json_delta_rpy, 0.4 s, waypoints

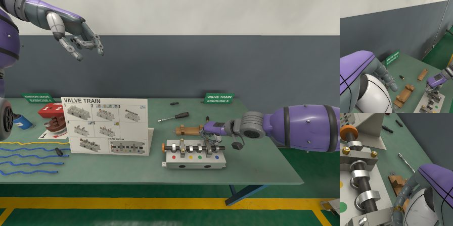R 431 -180 108, 3 3 -100, 71 71 4, 0, tips 17 36 106, 19 56 108, 6 45 63, -10 42 56. L 462 224 488, -41 -49 -77, -77 64 0, 25, tips 15 -19 125, 15 -75 125, 6 -43 74, -10 -40 66. Base. Head 0 42. Camera 116 0 576, 74 0 -67, 0 -100 0

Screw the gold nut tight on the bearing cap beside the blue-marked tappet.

{"right": {"position": {"x": -0.9, "y": -1.6, "z": 0.0}, "rotation": {"roll": 0.0, "pitch": 0.2, "yaw": -31.7}, "thumb": {"thumb_x": 1.7, "thumb_y": 7.2, "thumb_z": -3.9}, "index": {"index_x": 1.3, "index_y": -8.5, "index_z": -4.7}, "middle": {"middle_x": 0.0, "middle_y": 0.1, "middle_z": 0.0}, "ring": {"ring_x": 0.0, "ring_y": 0.0, "ring_z": -0.1}}, "left": {"position": {"x": -0.4, "y": 0.0, "z": 0.2}, "thumb": {"thumb_x": 0.1, "thumb_y": -0.1, "thumb_z": 0.0}, "index": {"index_x": -0.1, "index_y": 0.2, "index_z": 0.0}, "middle": {"middle_x": 0.0, "middle_y": -0.1, "middle_z": 0.2}, "ring": {"ring_x": 0.0, "ring_y": 0.0, "ring_z": 0.1}}, "base": {"forward": 0.0, "left": 0.1, "turn_left": 0.0}, "head": {"pan": -0.1, "tilt": -0.1}}
